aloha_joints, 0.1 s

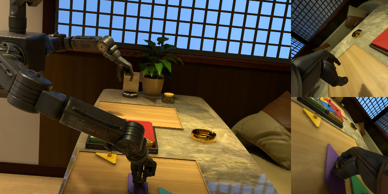R joints 82 62 -104 67 133 -52 -74, 552 -380 29, 0 0 -100, 50 87 0, 9, tips 13 27 104, 20 50 105, 5 49 105, -8 34 55, -18 33 50. L joints 115 91 -109 122 68 -60 37, 471 380 201, 10 0 -99, -99 0 -10, 25, tips 12 -13 104, 13 -66 105, 5 -37 62, -8 -34 55, -18 -33 50. Torso joints 628. Base. Camera 504 -1380 539, 4 97 -23, 99 -2 10
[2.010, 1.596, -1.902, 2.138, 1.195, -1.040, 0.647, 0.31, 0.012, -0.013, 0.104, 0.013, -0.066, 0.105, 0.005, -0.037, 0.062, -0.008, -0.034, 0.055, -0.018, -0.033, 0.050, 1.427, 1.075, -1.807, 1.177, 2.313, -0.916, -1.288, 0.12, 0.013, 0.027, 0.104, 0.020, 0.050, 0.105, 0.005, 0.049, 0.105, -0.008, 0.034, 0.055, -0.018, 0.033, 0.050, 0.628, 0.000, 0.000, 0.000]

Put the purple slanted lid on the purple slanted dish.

[2.011, 1.597, -1.901, 2.139, 1.195, -1.040, 0.646, 0.31, 0.013, -0.014, 0.104, 0.013, -0.066, 0.105, 0.005, -0.037, 0.062, -0.008, -0.034, 0.055, -0.018, -0.033, 0.050, 1.444, 1.082, -1.806, 1.187, 2.304, -0.926, -1.273, 0.00, 0.014, 0.040, 0.100, 0.019, 0.045, 0.104, 0.005, 0.041, 0.102, -0.008, 0.033, 0.052, -0.017, 0.033, 0.048, 0.628, 0.000, 0.000, 0.000]
